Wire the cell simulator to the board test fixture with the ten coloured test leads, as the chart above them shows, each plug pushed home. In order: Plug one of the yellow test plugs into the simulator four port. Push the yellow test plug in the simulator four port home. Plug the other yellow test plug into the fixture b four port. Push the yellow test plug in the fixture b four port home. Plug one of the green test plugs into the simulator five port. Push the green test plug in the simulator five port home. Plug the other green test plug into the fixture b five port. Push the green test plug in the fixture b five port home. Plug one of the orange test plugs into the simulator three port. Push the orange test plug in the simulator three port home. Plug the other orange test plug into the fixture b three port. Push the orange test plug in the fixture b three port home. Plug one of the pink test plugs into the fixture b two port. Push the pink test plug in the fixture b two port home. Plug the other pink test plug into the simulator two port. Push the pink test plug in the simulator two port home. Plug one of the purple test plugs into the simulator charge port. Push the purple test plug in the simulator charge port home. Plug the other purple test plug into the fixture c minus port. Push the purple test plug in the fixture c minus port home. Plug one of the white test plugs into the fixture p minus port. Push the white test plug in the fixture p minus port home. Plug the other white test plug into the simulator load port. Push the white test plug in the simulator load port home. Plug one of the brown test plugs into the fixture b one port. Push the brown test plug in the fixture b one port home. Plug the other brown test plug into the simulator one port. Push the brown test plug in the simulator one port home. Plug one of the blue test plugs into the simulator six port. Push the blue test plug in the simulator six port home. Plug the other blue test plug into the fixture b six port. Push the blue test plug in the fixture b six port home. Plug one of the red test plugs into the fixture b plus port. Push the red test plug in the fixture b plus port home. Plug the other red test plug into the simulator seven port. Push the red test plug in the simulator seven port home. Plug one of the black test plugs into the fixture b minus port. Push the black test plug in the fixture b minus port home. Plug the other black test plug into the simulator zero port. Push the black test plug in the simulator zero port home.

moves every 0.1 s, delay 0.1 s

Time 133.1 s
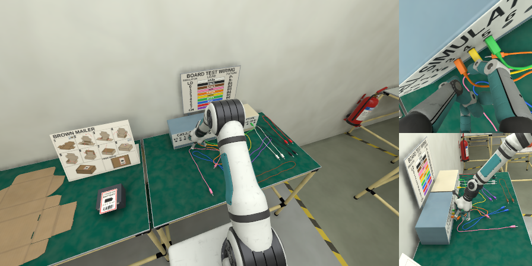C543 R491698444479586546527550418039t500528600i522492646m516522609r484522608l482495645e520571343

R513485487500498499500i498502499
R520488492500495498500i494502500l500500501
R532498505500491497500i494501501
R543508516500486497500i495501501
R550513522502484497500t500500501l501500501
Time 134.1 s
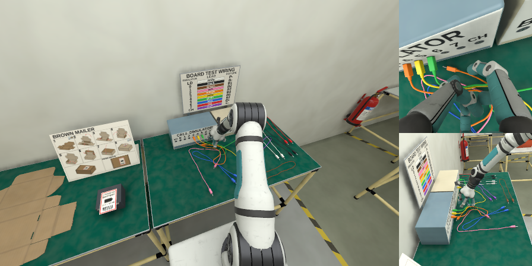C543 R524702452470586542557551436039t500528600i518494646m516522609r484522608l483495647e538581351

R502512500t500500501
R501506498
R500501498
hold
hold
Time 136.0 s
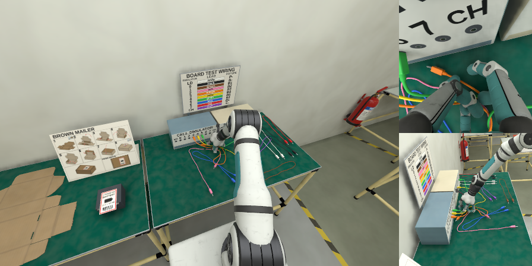C543 R521715451470586542557552436039t500528599i518494646m516522609r484522608l483495647e537588354

R485499495
R491502497
R497505498
R500506499
R500504499
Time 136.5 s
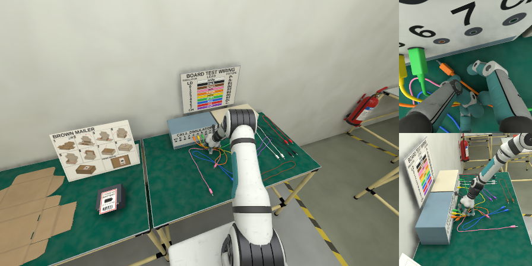C543 R514716450470586542557552436039t500528600i518494646m516522609r484522608l484494646e534588354

hold
hold
hold
Ri494502500l505503500
hold
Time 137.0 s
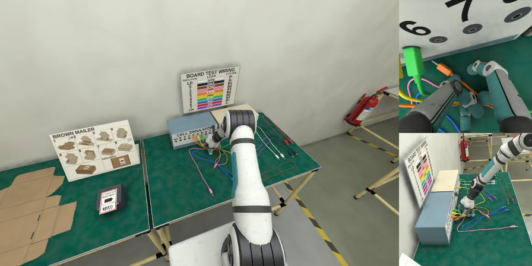C543 R514717450470585542557552436039t500528599i518494646m516522609r484522608l484494646e534588354

Rl503503500
Rl501502500
hold
hold
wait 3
R501499499500502500500
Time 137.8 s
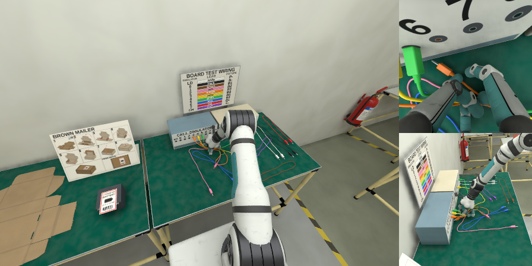C543 R514717450470586542557552436039t500528599i512496646m516522609r484522608l488495647e534588354

R501499499499504499500
R500500498496509499500
R499500498495513499500
R499499498496512499500
R500499498497509500500l500502500
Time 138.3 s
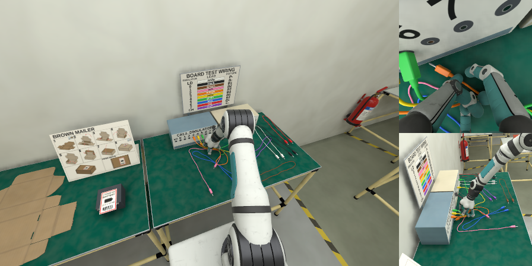C543 R514717449476588541549548427039t500528600i512496646m516522609r484522608l489496647e532588354

R502499497l499501500
R503499494499500499500
R504499488499498499500
R505500484499496499500
R507500481499495499500
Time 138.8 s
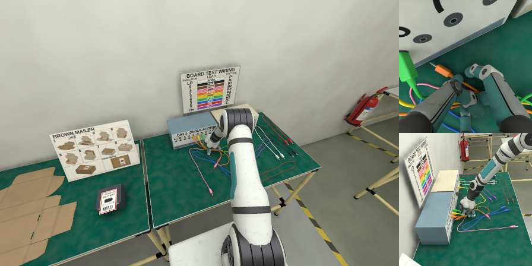C543 R515717447479589540545545423039t500528599i512496646m516522609r484522608l489496646e531586353

R508500480499496499500l499501500
R507500481499496499500l499502500
R505500484499496500500
R503500489499497500500
R502500494
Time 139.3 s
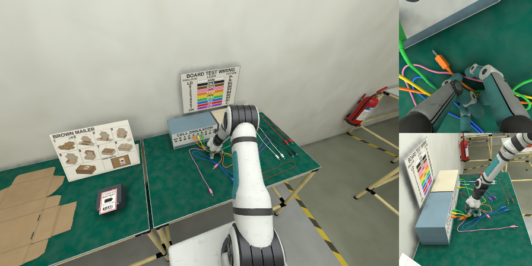C543 R519717437477590536551543425039t500528600i512496646m516522609r484522608l489493646e534581351

hold
hold
hold
R501497499
R501495499
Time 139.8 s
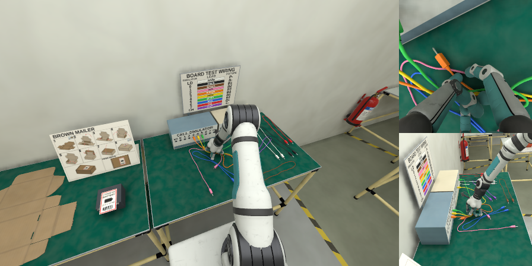C543 R519717437477591536551542425039t500528599i512496646m516522609r484522608l489493646e534581351

R500492499
R497490500501499500500
R491492503501498501500
R486496506501497502500
R484499507501497502500
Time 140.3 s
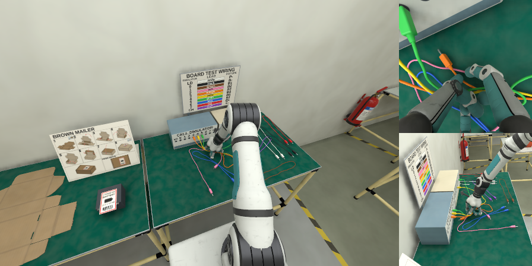C543 R516714438476590536553543427039t500528600i512496646m516522609r484522608l489496646e532579350

R484499507501497502500
R489499504
R494498502501499501500
hold
hold
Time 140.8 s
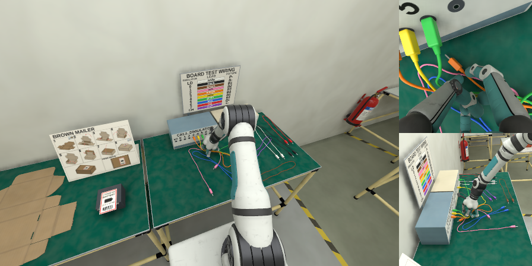C543 R510714441472589536554546430039t500528599i512496646m516522609r484522608l489497646e531581351

hold
Ri506498500l494497501
hold
hold
hold
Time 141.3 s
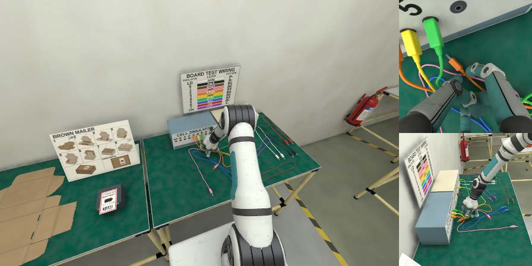C543 R510714441472589536554546430039t500528600i515495646m516522609r484522608l486496646e531581351

hold
hold
hold
hold
hold
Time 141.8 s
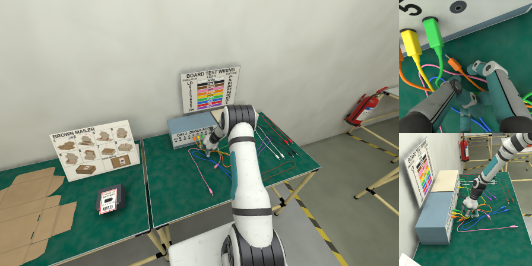C543 R510714441472589536554546430039t500528600i518494646m516522609r484522608l485495646e531581351

hold
hold
hold
R498499501500499500500
R495499503501498500500
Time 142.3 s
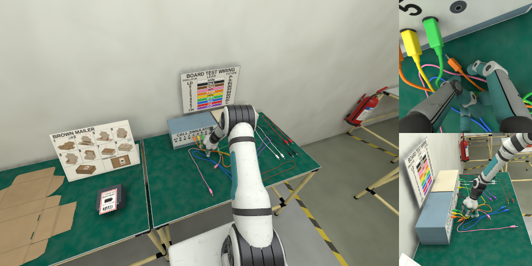C543 R510714441472589536554546430039t500528599i518494646m516522609r484522608l484495646e531581351

R490500505502496501500
R486499507502494502500
R488499506501495501500
R492499504501497501500
hold
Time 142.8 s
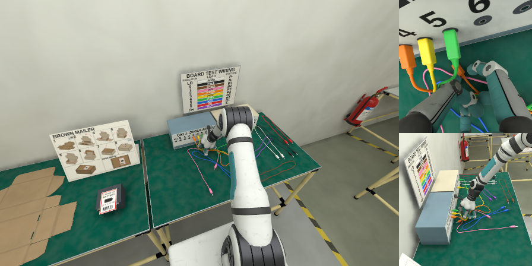C543 R505714444468588536559548435039t500528600i518494646m516522609r484522608l485495646e529584352

hold
hold
hold
Rt500499501
hold
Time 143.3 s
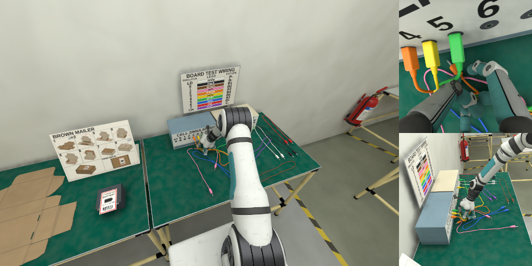C543 R504714444467587536559549436040t500529599i518494646m516522609r484522608l485495646e529584352

hold
hold
R499499498500502500500
R498499497499503500500
R498501496499505500500
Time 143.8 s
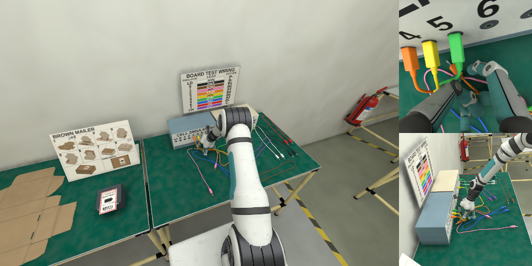C543 R504714444467587536558549435039t500528600i518494646m516522609r484522608l485495646e529584352

R498504495499505500500
R498507495
R499509497500501500500l496500501
R499508498l494501502
R499507497l487503504
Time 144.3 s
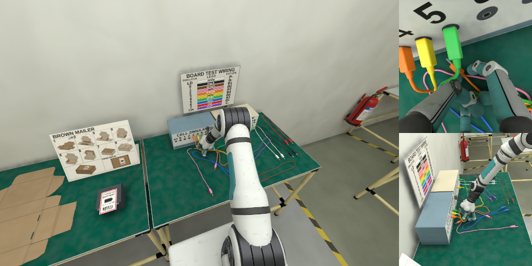C543 R503716443468587537554549431039t500528600i518494646m516522609r484522608l490493644e528585353

Rl484505505
hold
Rl483505506
Rt500500499l483506506
Rl483505505
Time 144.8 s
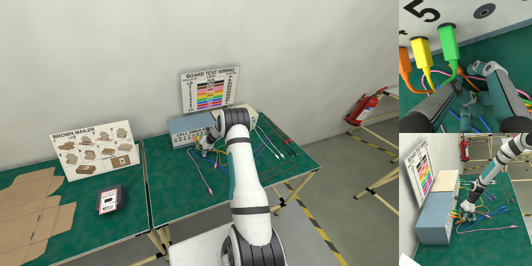C543 R503717444468587537553549431039t500528600i518494646m516522609r484522608l487496645e528586353

Rt500500501l489501504
Rt500500501l493499502
Rl496499501
Rl494499502
Rl491500503
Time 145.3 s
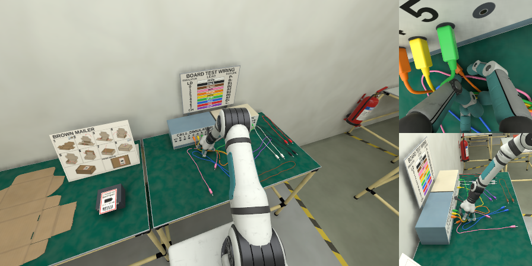C543 R503717443468587537553549431039t500528600i518494646m516522609r484522608l487494645e528586353

hold
Rl486502504
Rl484504505
Ri494502500l504507499
Rl505506500
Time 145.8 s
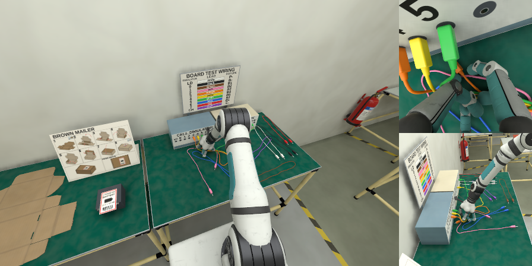C543 R503717443468587537553549431039t500528600i518494646m516522609r484522608l485494646e528586353

Ri494502500l505504499
Ri493502499l505503499
Ri492503498l503502500
R500501498i492503497
Ri490504495l502501500
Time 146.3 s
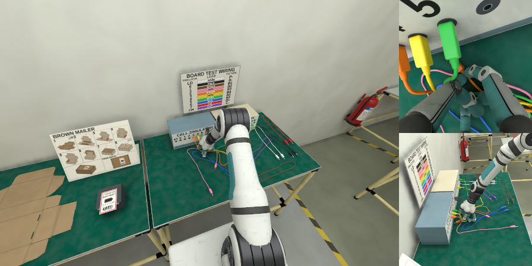C543 R503717443468587537554549431039t500528600i510497647m516522609r484522608l495498644e528586353

Ri488504493l503501499
Ri487505492l504501498
Rl505501497
Ri487504492
Rl507500496
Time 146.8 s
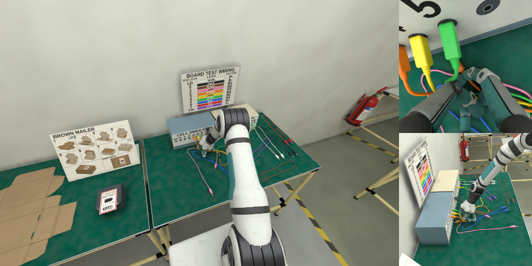C543 R503717443468587537554549431039t500528600i507498646m516522609r484522608l495499645e528586353

hold
R501501498
R502500498
R507499498
R513499497499500499500
R519499497
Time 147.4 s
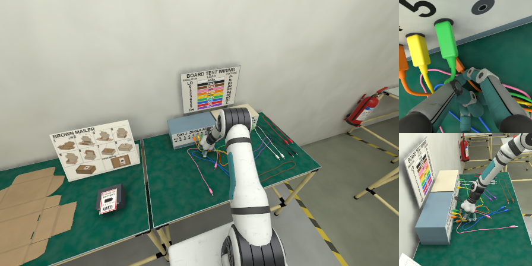C543 R506717443469588536554548431039t500528600i505498646m516522609r484522608l494499645e530585353

R523499497499501498500
R524499497i499501498l503500498
R524499497499500498500i499500498l505500496
R522499497i500500498l507499496
R520499497499500499500i497500497l508499495
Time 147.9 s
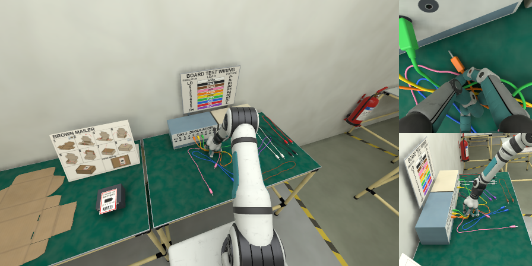C543 R517717442471589535555545430039t500528600i506498645m516522609r484522608l494498645e534584352

R515500498499500499500i494501496l509500494
R509500499i495501498l505502497
R505499499i496501499l502502499
R502499499l501502500
Rl501503499
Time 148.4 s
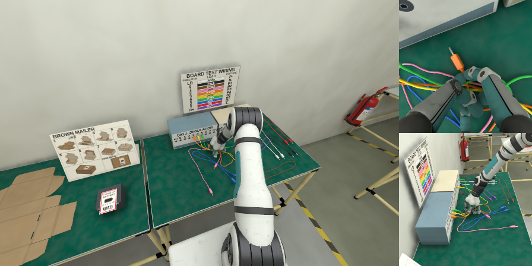C543 R522717441472590534556544430039t500528600i507498646m516522609r484522608l495496645e537584352

hold
Ri497500498l502502499
Rl502502499
hold
hold
